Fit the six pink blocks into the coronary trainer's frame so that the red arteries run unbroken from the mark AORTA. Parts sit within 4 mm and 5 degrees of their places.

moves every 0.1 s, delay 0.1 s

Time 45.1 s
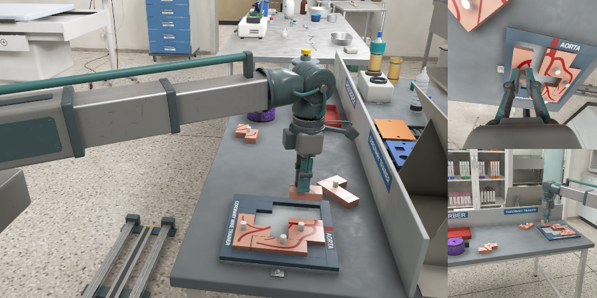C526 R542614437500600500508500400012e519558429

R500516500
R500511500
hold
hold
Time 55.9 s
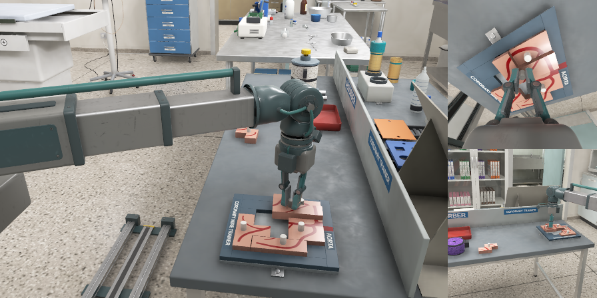C526 R536620432500600500582500443012e512563425

R500506500
R500505500
R500505500
hold
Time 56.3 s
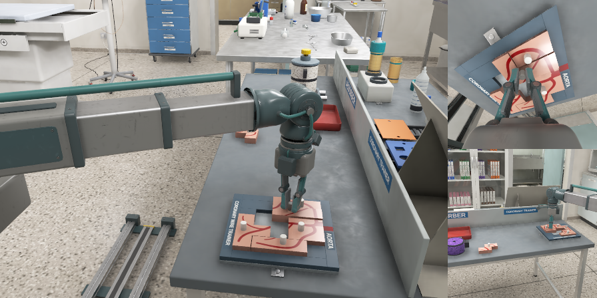C526 R536622432500600500582500443012e512565425

R500503500
hold
hold
hold
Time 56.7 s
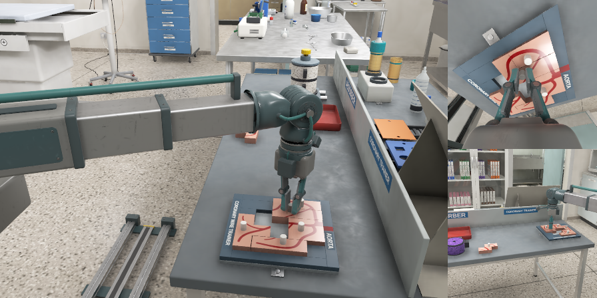C526 R536623432500600500582500443012e512566425

R500501500500500500513
hold
hold
hold
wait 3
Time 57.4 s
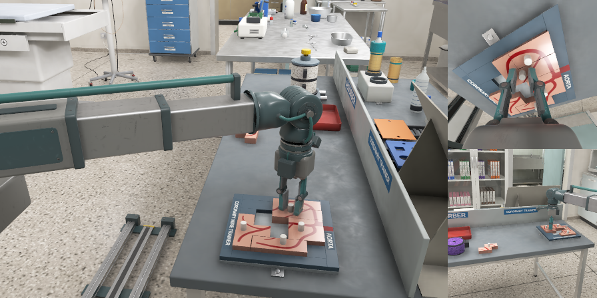C526 R536623432500600500582500443025e512566425

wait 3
R500498500
R500495500
R500487500
R500480501
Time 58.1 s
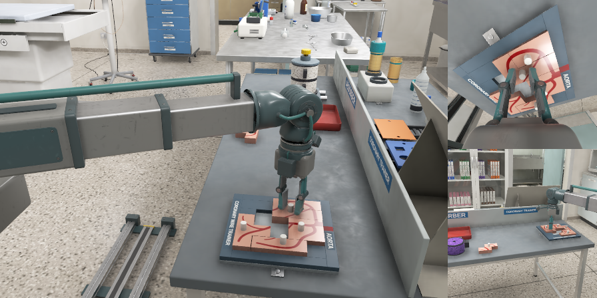C526 R536622432500600500582500443025e512565425

R500475503
R499474508
R497479522500499500500
R494486538500498500507
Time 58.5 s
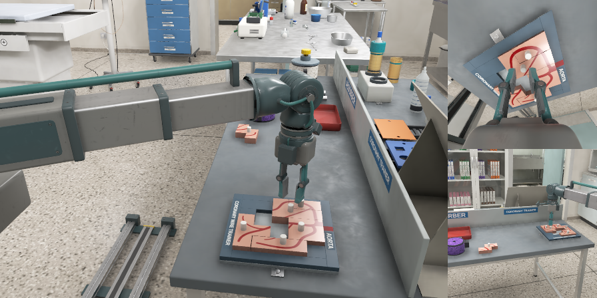C526 R536614433500600500582500443025e512559426

R492493556500497500500
R490497570500496500500
R489499578500496500500
R488500582501496500500
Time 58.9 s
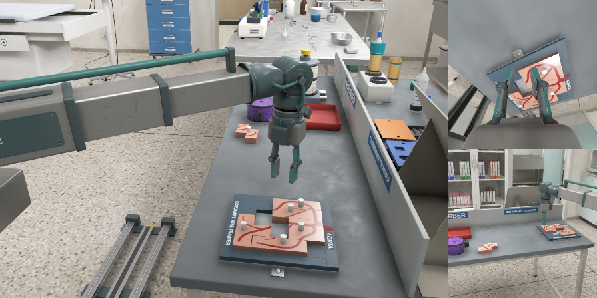C526 R533612451500600499584500446032e511556439

R488500583501496500500
R488500583501496500500
R488500583500496500500
R488500583500496500500
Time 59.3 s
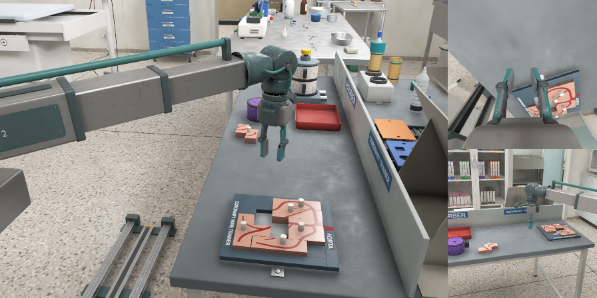C526 R530612478500600500587500450032e508556462

R488500583500496500500
R488500583501496500500
R488500584501496500500
R488500584501496500500
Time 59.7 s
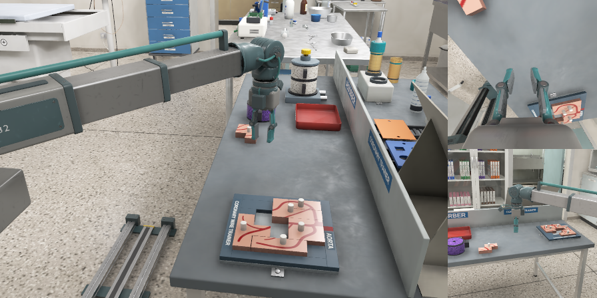C526 R526612508500600500589499454032e506556492

R488501583500496500500
R488503581500496500500
R489508573500496500500
R490513562501497500500
